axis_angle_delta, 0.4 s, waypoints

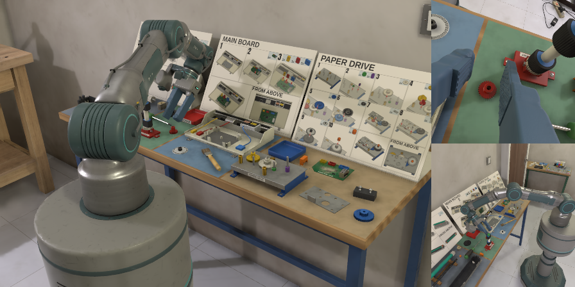R 615 135 68, -65 29 -71, 38 92 3, 35. Base. Camera -778 -559 741, 83 31 -46, 33 -94 -6

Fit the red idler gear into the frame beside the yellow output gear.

position: 0.2 0.3 -0.3; rotation: 0.43 -0.55 -0.72 1.1
